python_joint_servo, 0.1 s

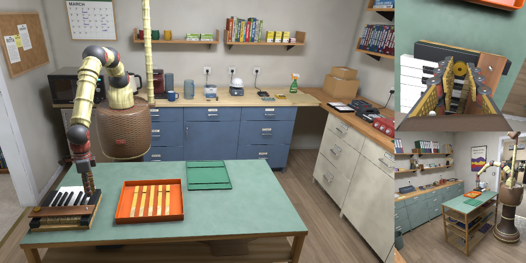R joints 3 45 24 64 0 47 -107, 748 -41 118, 0 0 -100, 97 24 0, 22. Torso joints 403. Base. Camera 1715 334 853, -90 10 -42, 10 99 2
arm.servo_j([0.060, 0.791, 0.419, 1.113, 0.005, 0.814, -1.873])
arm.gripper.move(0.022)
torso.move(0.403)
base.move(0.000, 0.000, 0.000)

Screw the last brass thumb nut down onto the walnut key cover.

arm.servo_j([0.060, 0.870, 0.367, 1.016, 0.013, 0.890, -2.332])
arm.gripper.move(0.016)
